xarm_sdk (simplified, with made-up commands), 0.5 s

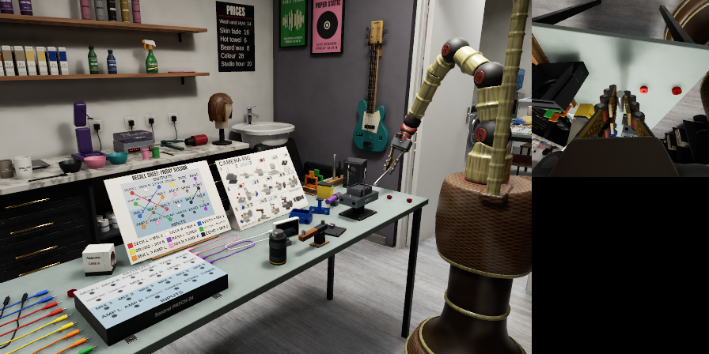R 499 -135 122, 18 49 -85, -98 1 -20, 13. Base. Camera -264 1743 629, 62 -74 -27, -77 -64 -1
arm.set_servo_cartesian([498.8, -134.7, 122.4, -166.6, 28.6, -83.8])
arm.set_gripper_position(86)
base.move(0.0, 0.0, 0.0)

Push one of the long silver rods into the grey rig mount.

arm.set_servo_cartesian([481.7, -36.0, 82.3, -175.7, 46.4, -92.3])
arm.set_gripper_position(43)
base.move(-0.1, -0.1, 0.0)
